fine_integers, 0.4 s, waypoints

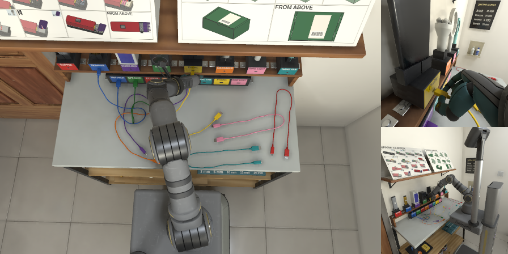R 598 2 126, 61 -5 -79, -1 -100 5, 3, tips 14 28 90, 15 48 92, 5 37 53. Base. Camera 86 -4 1145, 29 1 -96, 2 -100 0
59756,244,12628,29268,88,9918,262,1442,2768,9048,1524,4835,9198,547,3746,5286,0,0,0

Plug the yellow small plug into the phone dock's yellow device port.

60195,-93,12599,29994,2628,10369,0,1859,5089,7432,2073,2611,7369,547,3748,5277,5,3,2
